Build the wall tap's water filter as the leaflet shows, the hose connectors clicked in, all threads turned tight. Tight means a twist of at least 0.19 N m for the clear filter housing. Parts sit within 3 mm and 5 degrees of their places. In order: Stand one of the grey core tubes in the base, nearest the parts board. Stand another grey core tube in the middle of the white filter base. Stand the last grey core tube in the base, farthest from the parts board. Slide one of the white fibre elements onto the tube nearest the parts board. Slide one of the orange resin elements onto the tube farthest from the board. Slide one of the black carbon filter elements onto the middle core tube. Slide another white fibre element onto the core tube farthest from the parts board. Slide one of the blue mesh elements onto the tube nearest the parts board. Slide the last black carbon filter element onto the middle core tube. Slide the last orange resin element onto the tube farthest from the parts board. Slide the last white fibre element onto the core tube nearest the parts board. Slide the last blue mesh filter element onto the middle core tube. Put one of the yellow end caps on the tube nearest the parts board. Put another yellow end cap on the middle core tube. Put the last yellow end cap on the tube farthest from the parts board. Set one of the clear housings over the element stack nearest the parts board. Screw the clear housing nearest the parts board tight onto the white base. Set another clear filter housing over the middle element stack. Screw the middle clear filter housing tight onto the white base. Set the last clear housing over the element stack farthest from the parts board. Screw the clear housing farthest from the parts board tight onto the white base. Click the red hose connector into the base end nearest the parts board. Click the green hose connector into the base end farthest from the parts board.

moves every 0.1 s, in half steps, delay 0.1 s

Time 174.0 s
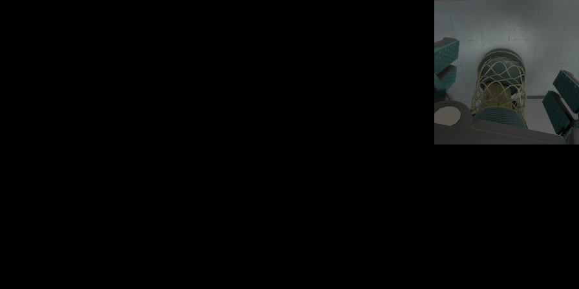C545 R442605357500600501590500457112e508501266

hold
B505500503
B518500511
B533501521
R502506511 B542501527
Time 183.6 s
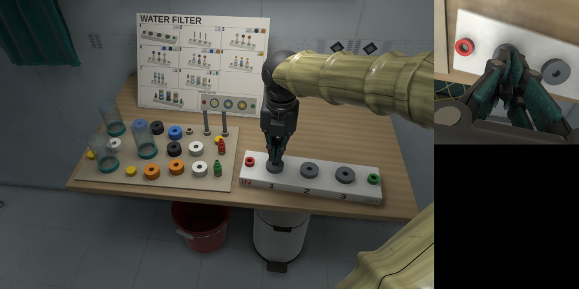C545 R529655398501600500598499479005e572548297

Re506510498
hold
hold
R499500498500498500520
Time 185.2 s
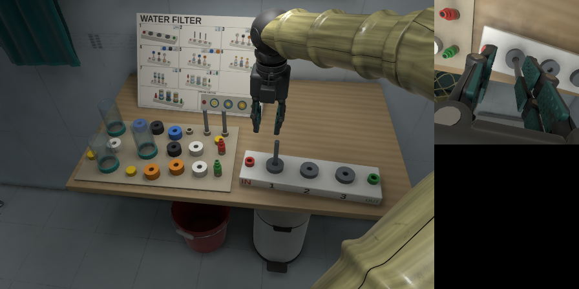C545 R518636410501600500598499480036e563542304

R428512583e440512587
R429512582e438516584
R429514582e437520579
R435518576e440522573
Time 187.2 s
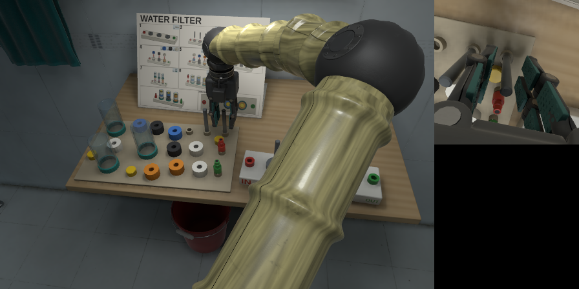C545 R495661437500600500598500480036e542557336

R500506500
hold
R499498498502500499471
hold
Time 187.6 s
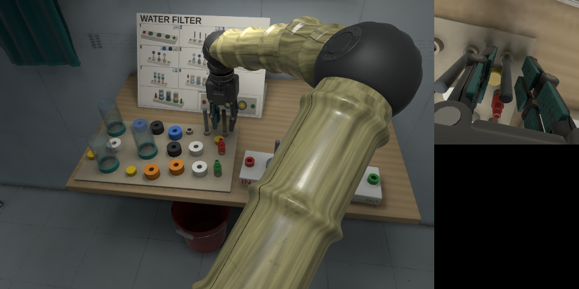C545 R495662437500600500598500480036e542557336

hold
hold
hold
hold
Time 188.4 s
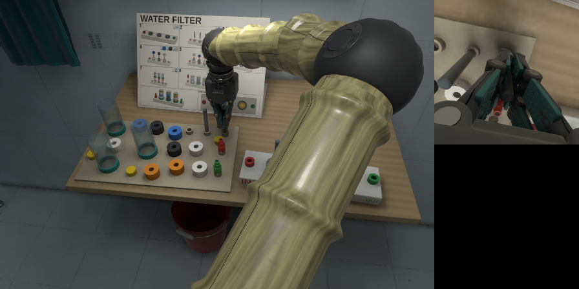C545 R495659437501600501598500479005e542555335

R520444482e521478470
R542446466e534472454
R561450451e549470440
R576458441e557474430
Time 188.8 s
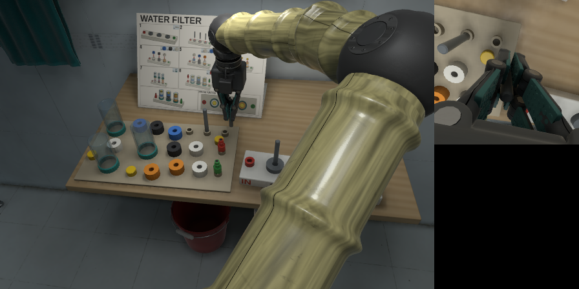C545 R504647430501600501598500479005e550549325

R580470436e559482426
R580478436e558488424
R580478436e555490423
R581480433e552494423
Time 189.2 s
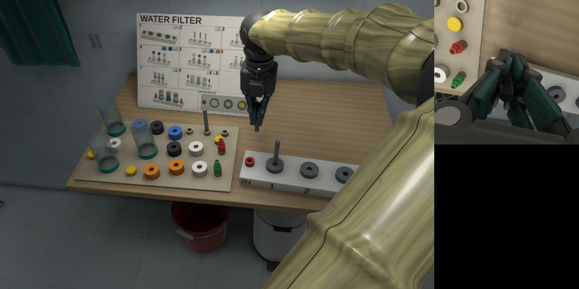C545 R522641416500600501598500479005e563546308

R582480432e551498421
R582484435e549502421
R581494438e546508425
R573516443e542516437
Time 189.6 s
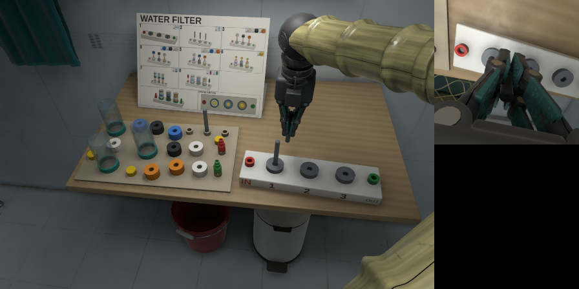C545 R540638401500600501598500479005e574546290

R563538450e537522450
R539550468e524524475
R517550486
R505530497
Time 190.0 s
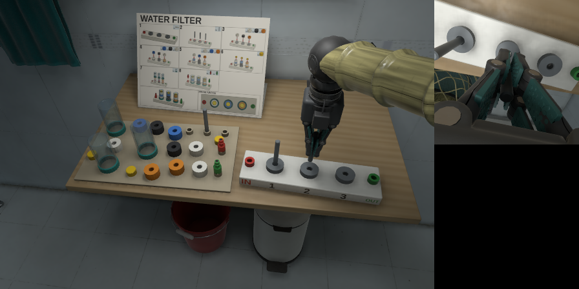C545 R550647394500600501598500479005e580550283

R499508498
hold
hold
R498508501
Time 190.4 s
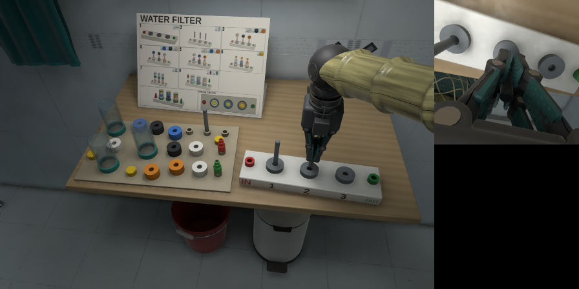C545 R550649394500600500598500479005e580551283

R498516501
R498520501
R500520500
R500520500
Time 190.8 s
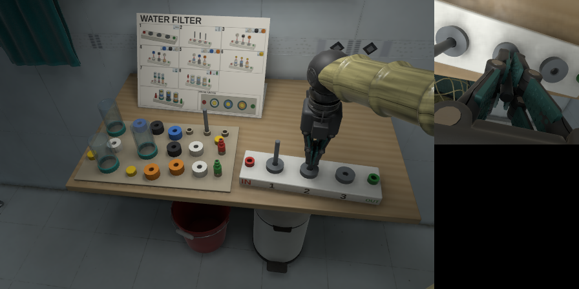C545 R550653394500600500598500479005e580552285

R498518501
R498510501
hold
hold
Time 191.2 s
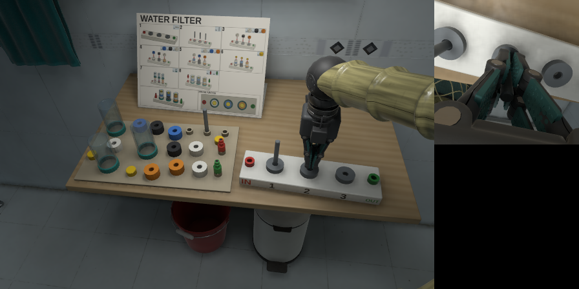C545 R550656394501600500598500479005e580553286

R499502498500500500520
hold
hold
R498498501
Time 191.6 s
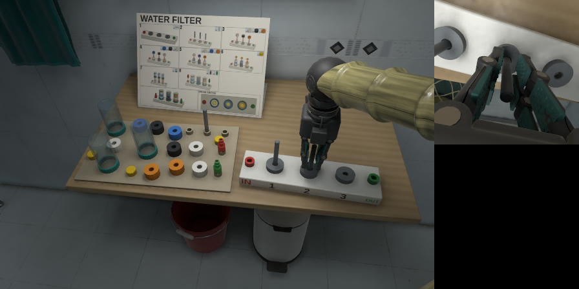C545 R550656394500600500598500479025e580553285

hold
hold
R500486500500500500510e504502495
R500464500e502494489
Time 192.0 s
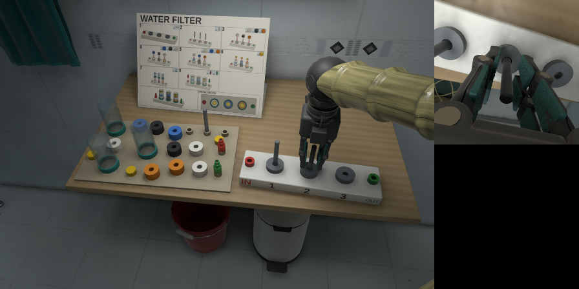C545 R550655394500600500598500479028e581553285

R500438500e496480483
R498416501e491472479
R480422510e483472496
R454444528e471472526
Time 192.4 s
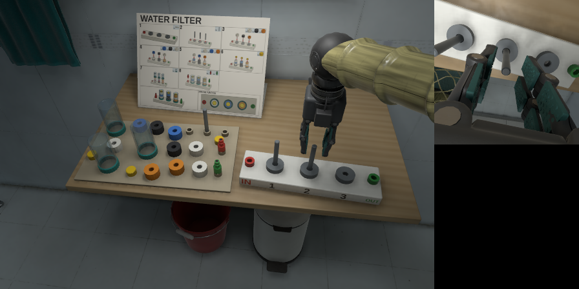C545 R549639395500600501598500479036e579548282

R432470546e463476553
R417492556e457482569
R411504558e454488575
R411508558e451492575
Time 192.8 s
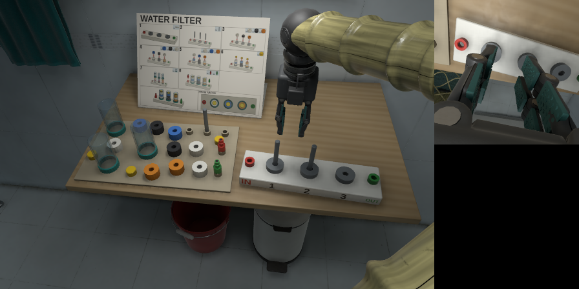C545 R532636406501600500598499479036e569544296

R413506557e449494572
R413506557e448498570
R413504557e445500569
R413508557e445504569
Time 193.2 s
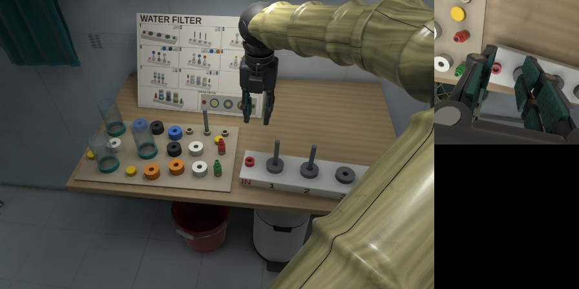C545 R513637418501600500598499479036e557543312

R411506558e442506569
R413508557e438508566
R415508556e438510562
R420508552e438512559
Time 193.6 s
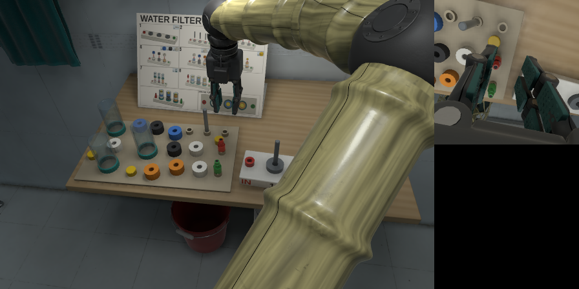C545 R493639431501600500598499479036e543545327

R434514545e449516550
R451524532
R472522519
R490510507
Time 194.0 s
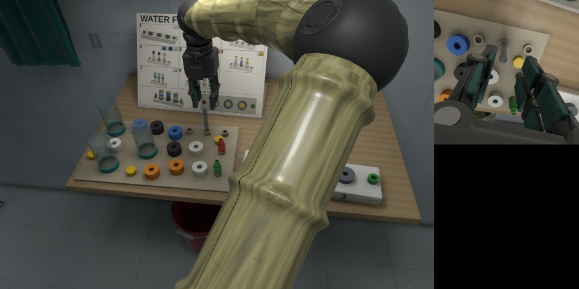C545 R481643438501600500598499479036e534548336

R497502499
hold
hold
R500524500
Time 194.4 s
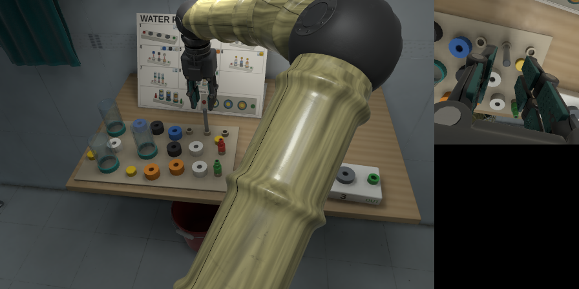C545 R481644438500600500598500479036e534548336

R500550500
R498564501e504530517
R500560500e505530516
R501548497e503524512
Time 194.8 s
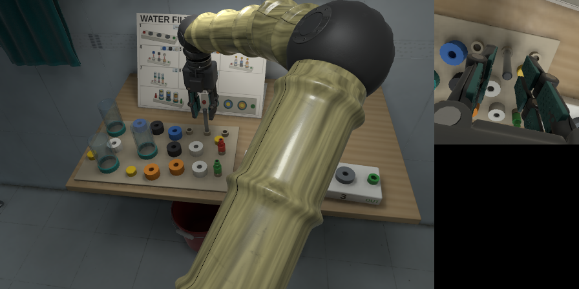C545 R481656439500600500598500480036e534553339

R499536498
R498524501
R500514500
R500506500
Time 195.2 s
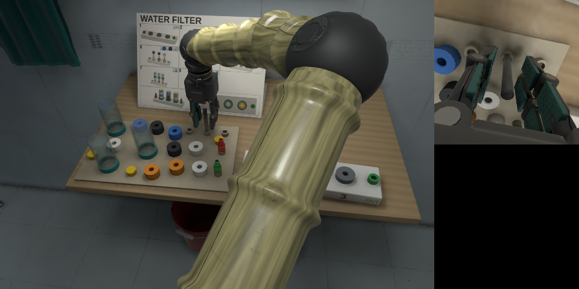C545 R481662438500600500598500480036e534556341

hold
hold
R500498500500500500471
hold
hold
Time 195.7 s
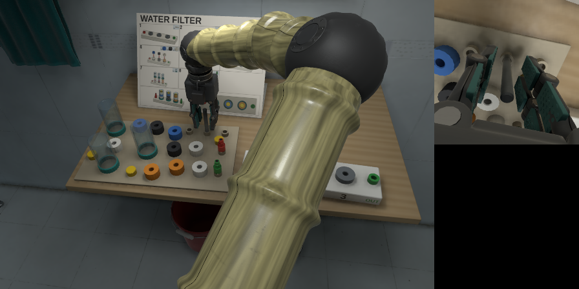C545 R481662438500600500598500480024e534556341

hold
R499498498
R499484498
R503470498
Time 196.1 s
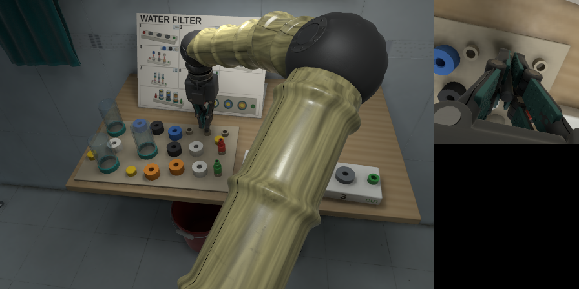C545 R481662438500600500598500480005e534555340

R520464490
R540468477e534484468
R563470464e552484455
R577472457e558482446
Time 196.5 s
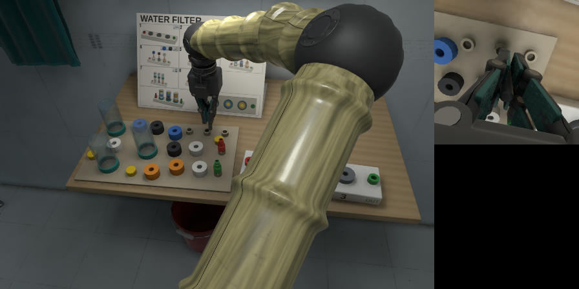C545 R486655436501600501598500479005e538552336

R584472453e561482439
R587474450e561484436
R589476449e558488436
R588474452e555490433
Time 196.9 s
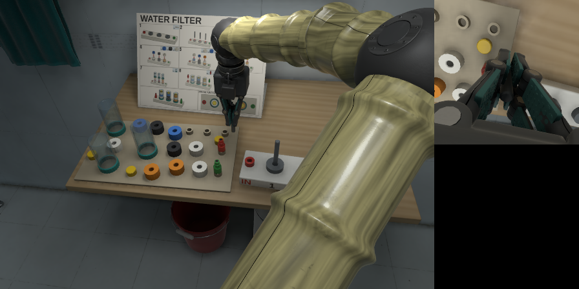C545 R507649424500600501598500479005e555548319

R586474453e552492433
R588474452e549494432
R589476449e549498432
R587476450e546500432
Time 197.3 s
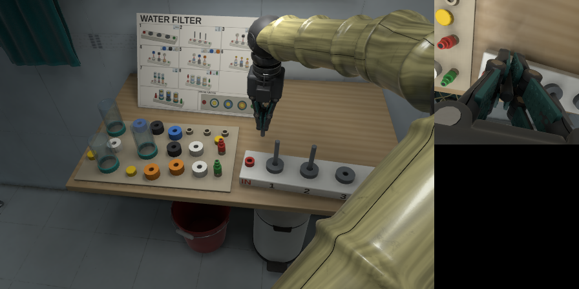C545 R526643414500600501598500480005e567546304

R588474452e542500432
R587474450e539502432
R585474452e537506433
R585478452e536510434
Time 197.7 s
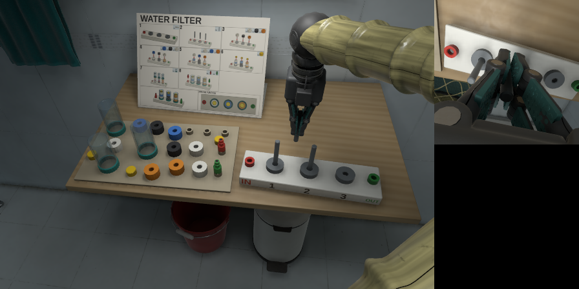C545 R546637403500600501598500479005e576547288

R588488452e535514437
R586502453e534520442
R572530460
R552554471
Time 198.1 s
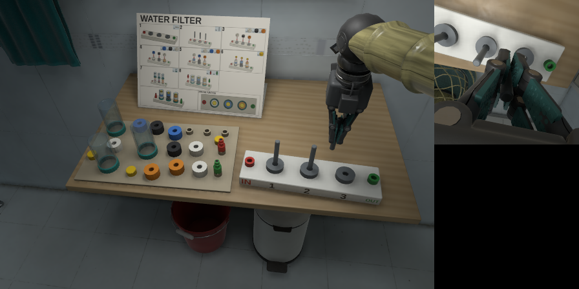C545 R566636393500600501598500479005e584552275

R530562483
R512552492
R502530496
hold
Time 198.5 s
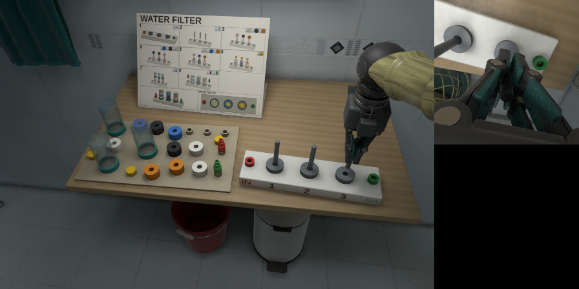C545 R572648389500600500598500479004e586555274

R498498501
hold
hold
hold
R497506499e504510499
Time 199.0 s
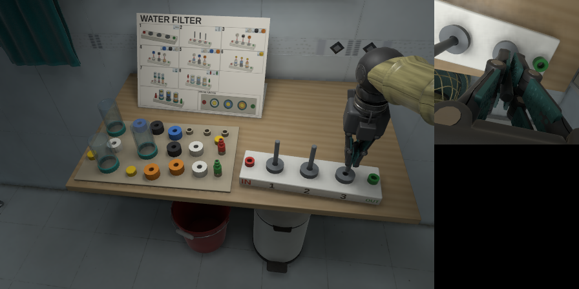C545 R572649389500600500598500479004e586556274

R496514501
R497520499
R498522501
R497520499
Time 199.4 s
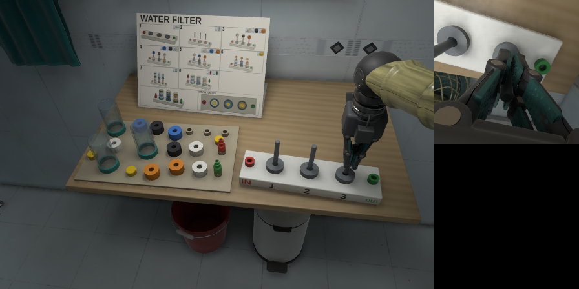C545 R572652389500600500598500479004e586558275

R499518498
R500510500
hold
hold
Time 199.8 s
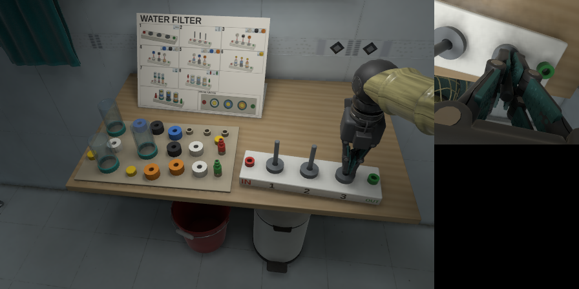C545 R572655389500600500598500479005e587558276

hold
hold
R497502499500500500520
hold
